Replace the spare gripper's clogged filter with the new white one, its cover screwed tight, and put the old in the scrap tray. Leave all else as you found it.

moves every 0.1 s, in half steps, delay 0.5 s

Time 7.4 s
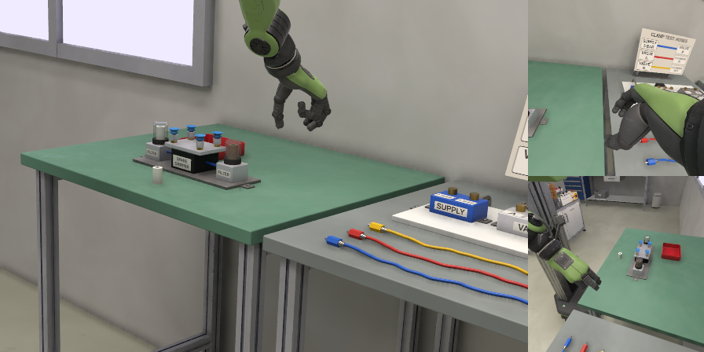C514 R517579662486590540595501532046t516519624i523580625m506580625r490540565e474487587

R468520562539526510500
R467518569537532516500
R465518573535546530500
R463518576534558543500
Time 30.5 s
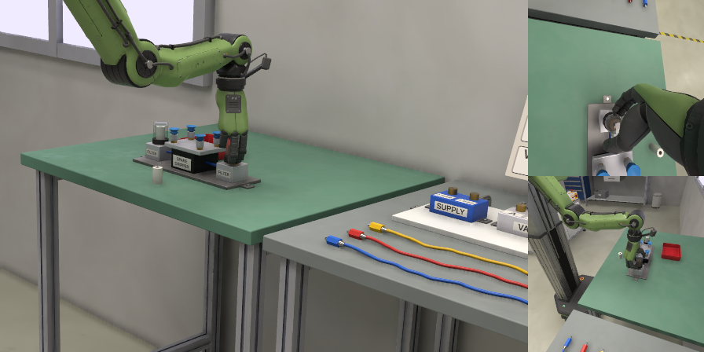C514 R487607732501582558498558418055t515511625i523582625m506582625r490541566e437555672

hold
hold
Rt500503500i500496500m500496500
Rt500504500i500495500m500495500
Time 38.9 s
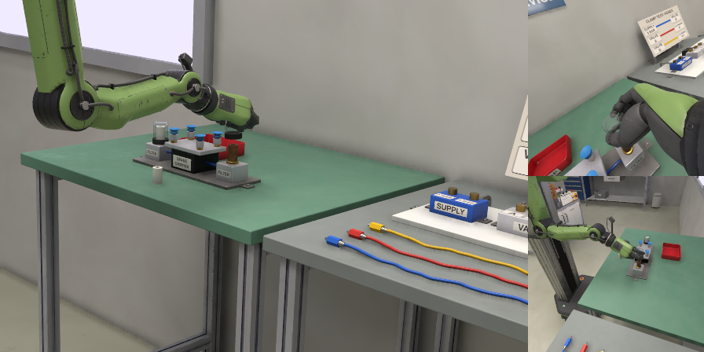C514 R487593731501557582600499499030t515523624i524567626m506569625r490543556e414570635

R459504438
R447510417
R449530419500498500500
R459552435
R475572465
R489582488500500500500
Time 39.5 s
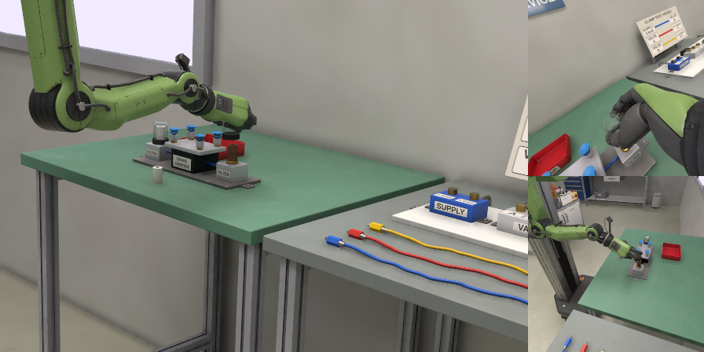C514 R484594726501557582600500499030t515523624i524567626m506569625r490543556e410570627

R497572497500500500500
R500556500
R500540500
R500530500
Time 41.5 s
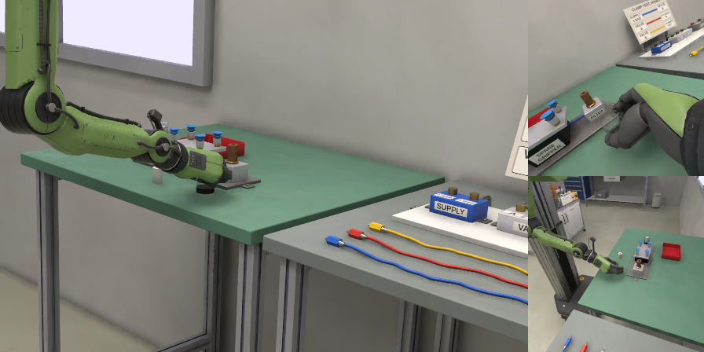C514 R473619710500557582600500500036t516520625i524571626m506572625r490543556e403569618

R500498500t499500500r500500503
hold
R500498500r500500501
R500496500
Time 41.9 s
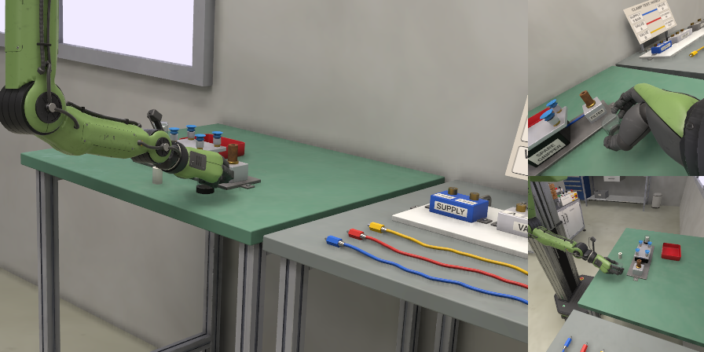C514 R473619710500557582600500500046t516516625i524577625m506577625r490541561e403569618

R500486500
R499474502
R503452505494498500500
R506436511487498499500
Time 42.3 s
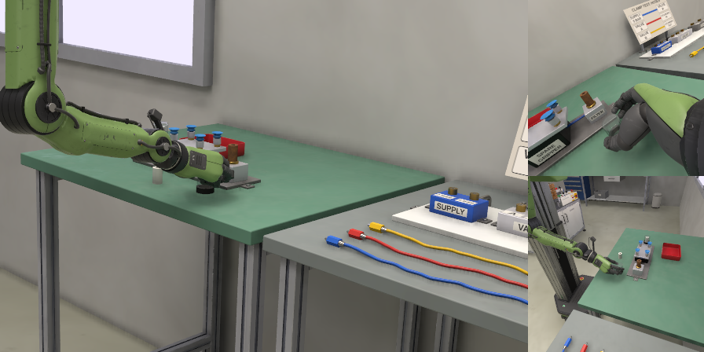C514 R473619710500557582600500500046t515516625i524578625m506577625r490540566e403569618

R511436520474494499500
R515446529462490498500
R521452540453482496500
R525458548447474494500
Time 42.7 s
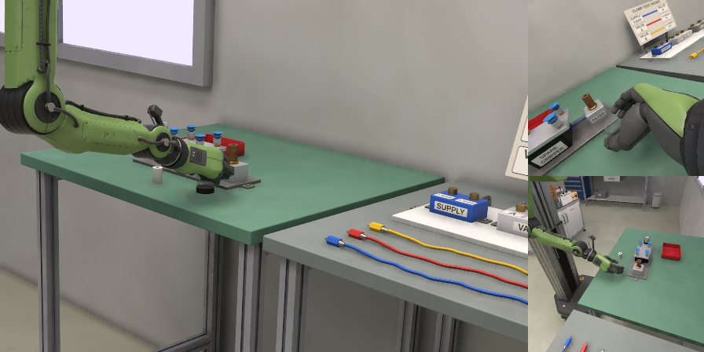C514 R473615710500558582600500501046t515516625i524578625m506577625r490540566e403568616

R526470552447466491500
R526484552451460489500
R526492549454454486500
R525496548459450483500
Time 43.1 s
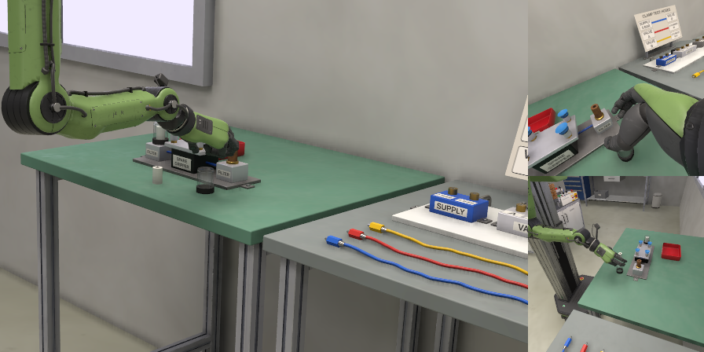C514 R476603714496574567600500506046t515516625i524578625m506577625r490540566e409570624

R520502541465448480500
R515508534469448481500
R512518526479460484500
R508530518488476490500
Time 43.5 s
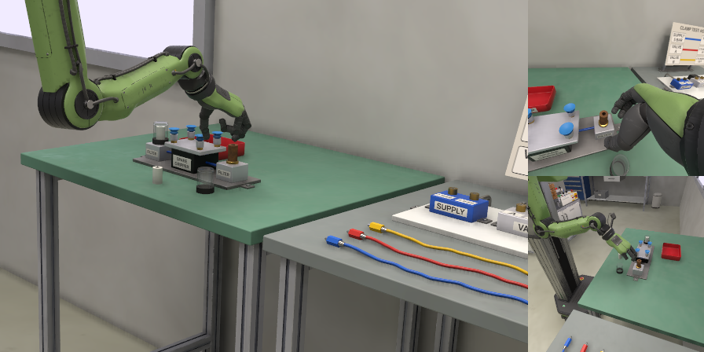C514 R482598723489594534595499532046t515516625i524578625m506577625r490540566e420569644

R503538508495486493500
R502538504497490495500
R499532502497494497500
R499522502498496499500
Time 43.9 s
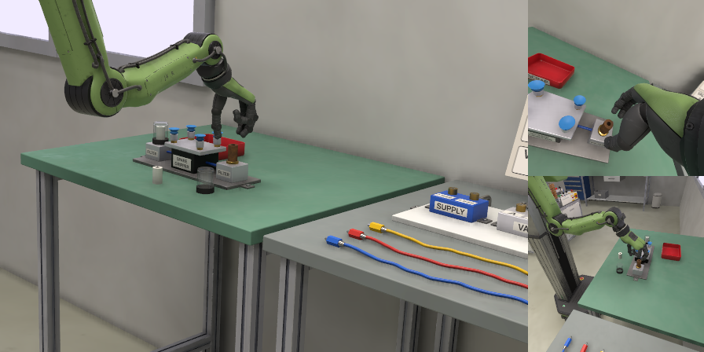C514 R486599731495600506576500565046t515516625i524578625m506577625r490540566e426565656

hold
hold
hold
Rt500505500i499496500m500496500
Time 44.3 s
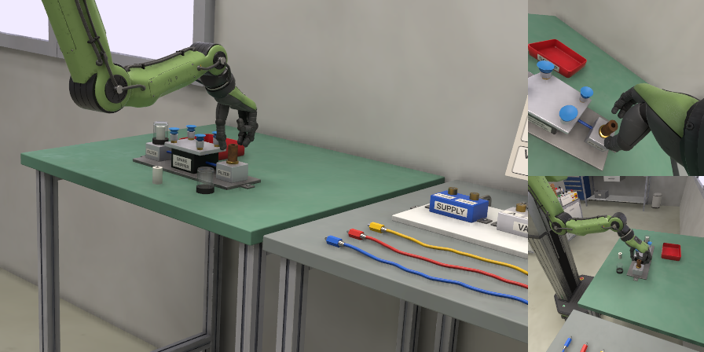C514 R487607732500600500569500572046t515516625i524578625m506577625r490540566e426565657

Ri499495500m500495500
Rt500505500i500495500m500495500
Rt500505500i500496500m500495500
Rt500505500i500496500m500495500
Rt500505500i500496500m500495500
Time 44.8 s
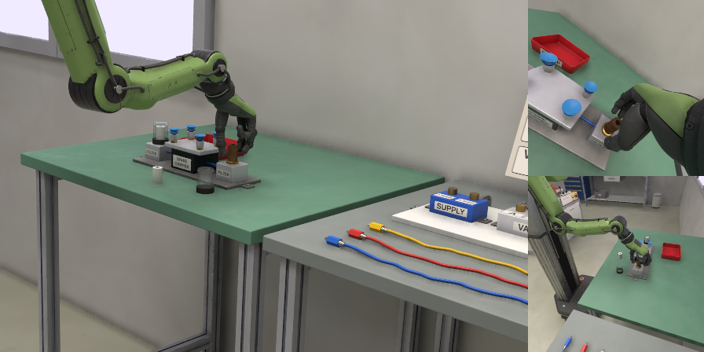C514 R487609732500600500568500573046t515516625i524577625m506577625r490540566e425565657

Rt500505500i500496500m500495500
Rt500505500i500496500m500495500
Rt500505500i500496500m500495500
Rt500505500i500496500m500495500
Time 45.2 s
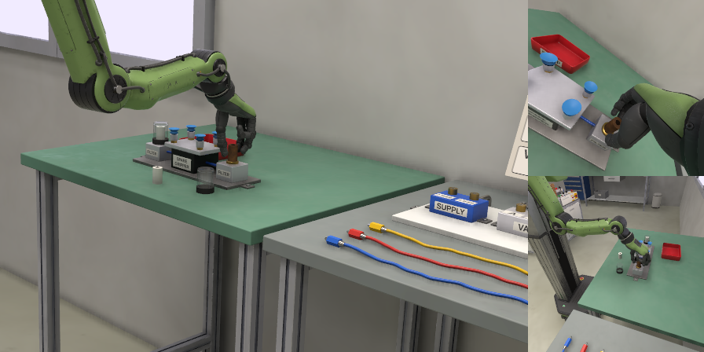C514 R487609732500600500568500573033t515522625i524571625m506570625r490540566e425565657

Rt500501500i500496500m500495500
Ri500496500m500499500
Ri500495500
R500502500i500495500m500500499
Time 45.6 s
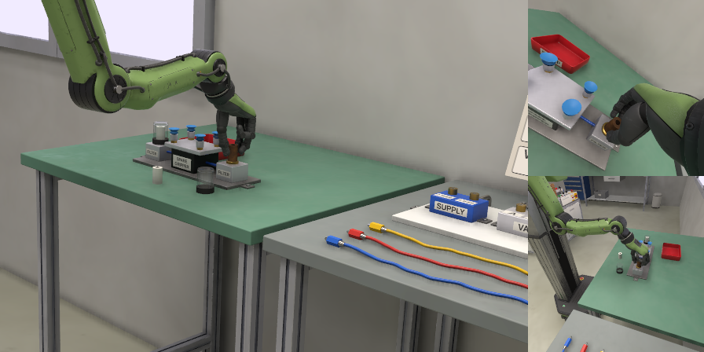C514 R487609732500600500568500573021t515528625i524566625m506564625r490540566e425565657

Rt500507499i500499500m500497499
Rt501517495i499495498m499492497r500500498
Rt502522492i498492496m499490496r500500497
Ri498491497r500500497
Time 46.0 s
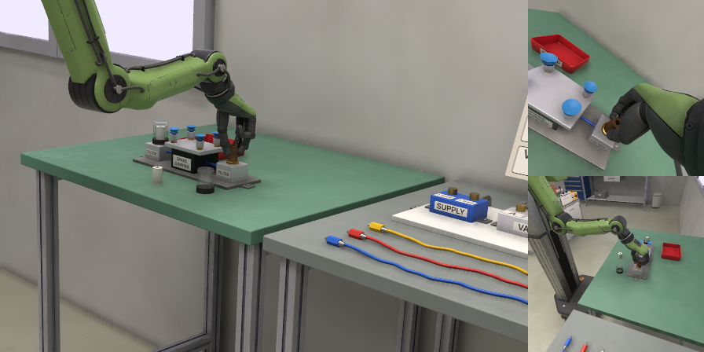C514 R487609732500600500568500573017t515529625i524561625m506561626r490540566e425565657

Rt502521493i498490497m500489496r500500497
R502496501r500500497
R502492501t503522493i498489496r500500497
R500488500m499489495r500500497
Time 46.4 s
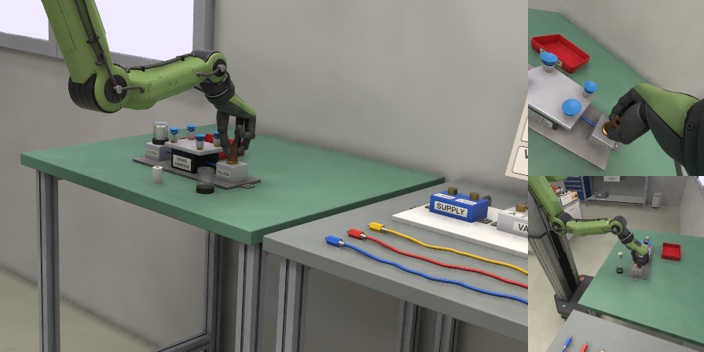C514 R487609732500600500568500573014t515532624i524560625m506560625r490540564e425565657

R500480500t503525491i498488495m499488494r500501497
R500474500t503527490i498487495m499486494r500501497
R500470500t503527489i498486494m500486493
R500468500r500501498
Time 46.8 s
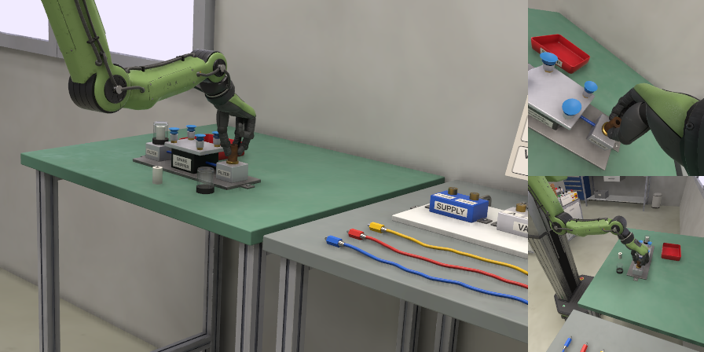C514 R487609732500600500568500573013t515531624i524560625m506560626r490540561e425565657

R499464502
R497458500t502524491i498488496m498489495r500501499
R498450499t501520493i498490497m498491496
R498456499r500501500
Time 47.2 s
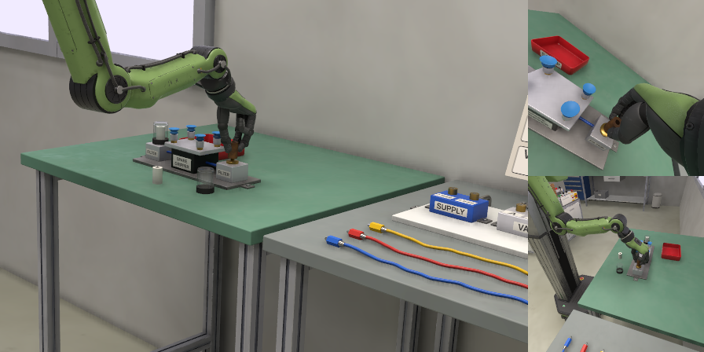C514 R487606732500600500568500573013t515532625i524560625m506559626r490541557e426565657

R498468499
R500484500500500500500
R500494500
hold
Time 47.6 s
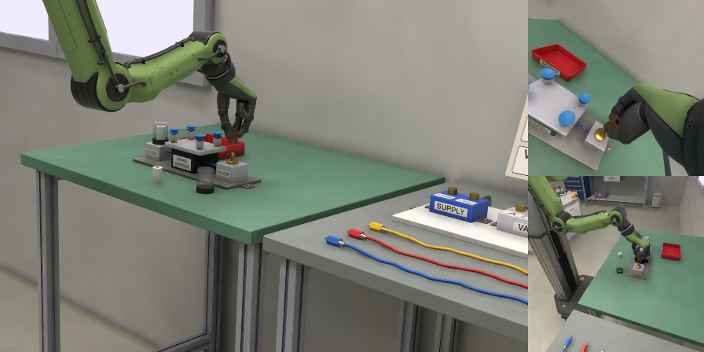C514 R487596733500600500568500573013t515532624i525560625m506559626r490543556e427564658

hold
B501500501
B509500511
B524501529
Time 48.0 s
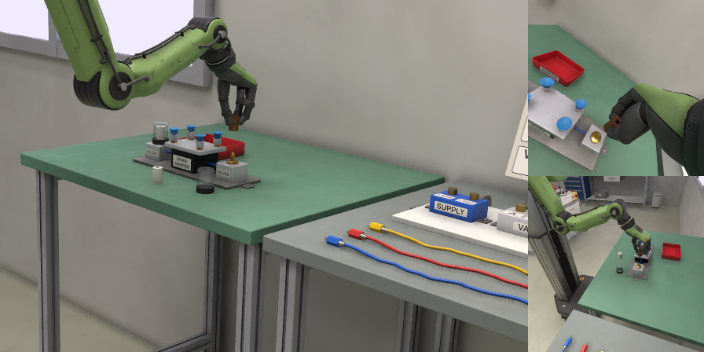C514 R487592732500600500568500573013t515532624i524561626m506559626r490543556e427564659

R502504507 B537502549
B542502557
B536502549
B522501532
hold
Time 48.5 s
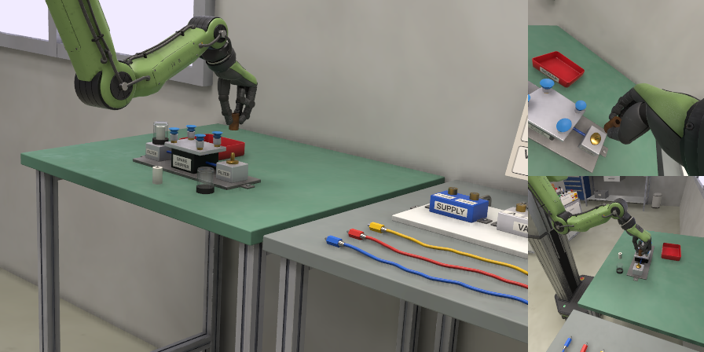C514 R487591737501600501567499575013t515532624i524561626m506559626r490543556e430564664

R493490483
hold
hold
Rt501519494i497488496
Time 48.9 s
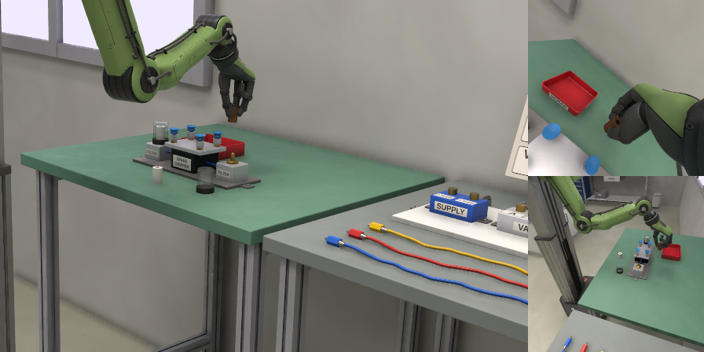C514 R485593768500600499556501583013t515532624i524561626m506559626r490543556e436564685

hold
hold
hold
hold
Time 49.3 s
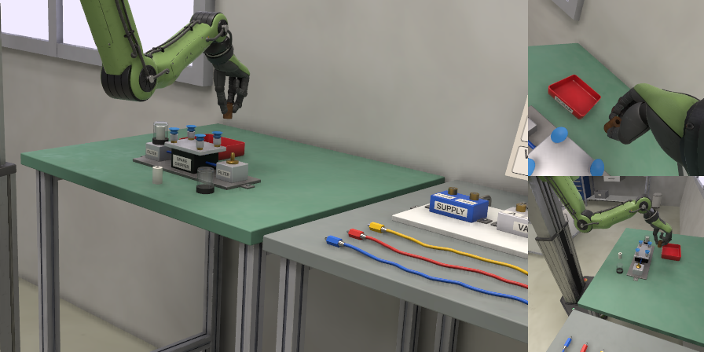C514 R483592766500600500556499583013t515532624i524561626m506559626r490543556e436564684

hold
R494500522500494500500t500518494i499490496m500493496
R483500544500488500500t500516495m500493497
R471500576500480500500t500515495i499491497m500494497
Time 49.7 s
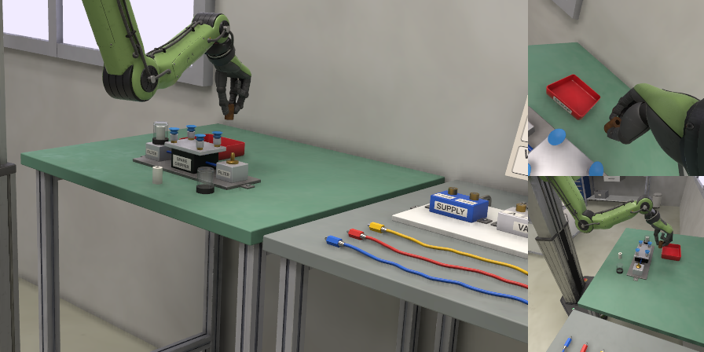C514 R484592766500600500556500583013t515532625i523560625m506559625r490543556e436564684

R463500600500474500500i499492497
R460504613500472500500
R461514609500474500500t501517495i498491497m500493497
R469536584500482500500t502518494i498490497m500492497
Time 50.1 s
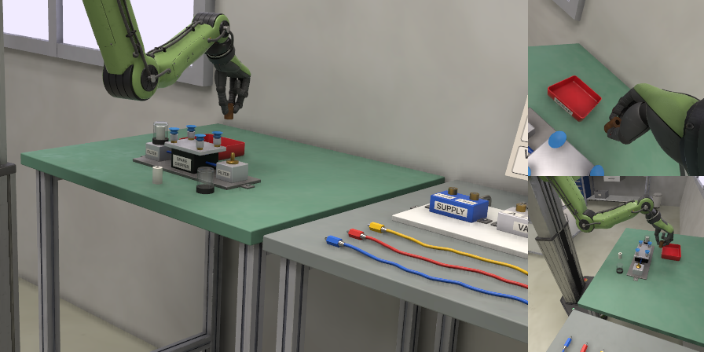C514 R482592771500600500553500585013t514531625i524560625m506559625r490543556e436563688

R479558558501490498500t502519494
R487578531
R494584510
R499580502500504500500
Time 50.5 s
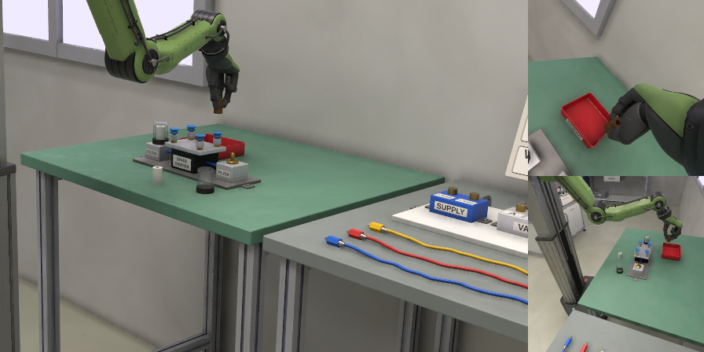C514 R474594793500600500535501594013t514531625i524560625m506559625r490543556e435554705

R501566498
R501548498
R500534500501502498500t501515496i498491497m500493497
R500520500t501512496i499492497m500494497
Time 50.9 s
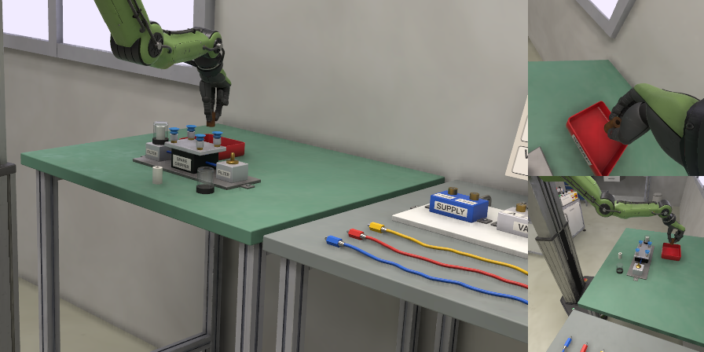C514 R471608801500600500531500595013t514532624i524560625m506559626r490543556e436548712

R498512499
Rm500495498
R500502500t502514496
R500500500
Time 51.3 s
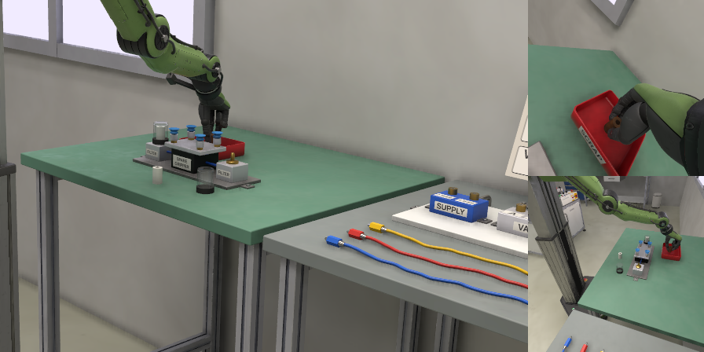C514 R471620801500600500532500595013t514531625i524560625m506559626r490543556e439544715

hold
hold
Rt501511498i498495499m500496499
Rt500504499i499498499m500499499
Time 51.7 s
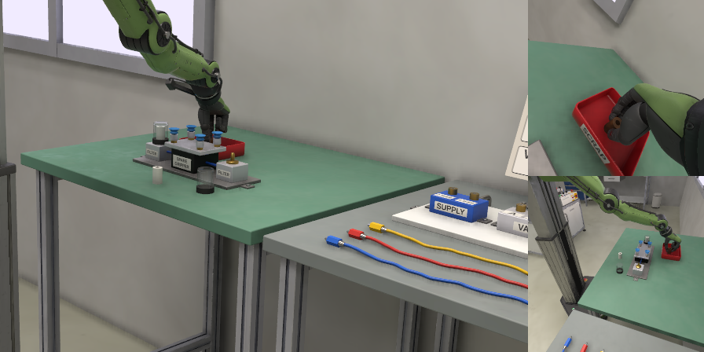C514 R471621801500600500533500595014t514530624i524559625m507559625r490543556e439544716

Rt500499500i500501500m500501500
Rt500498500i501502500m500502500
Rt500497500i501503500m500503500
Rt500496500i500504500m500504500
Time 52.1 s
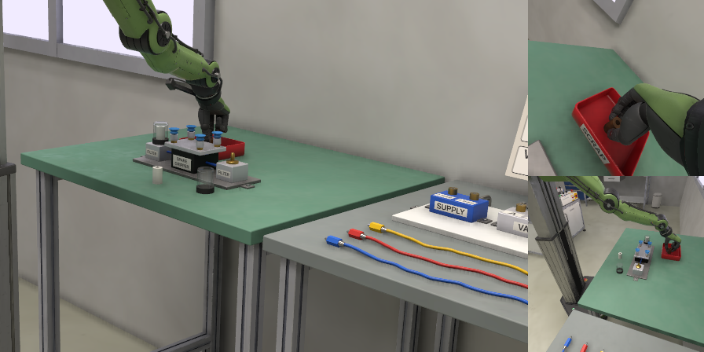C514 R471621801500600500533500595014t514530624i524560625m507559626r490543556e439544716

Rt500490500i500511500m500512500r500498504
Rt501493500r500499505
Ri499507500r500499505
Rr500499505
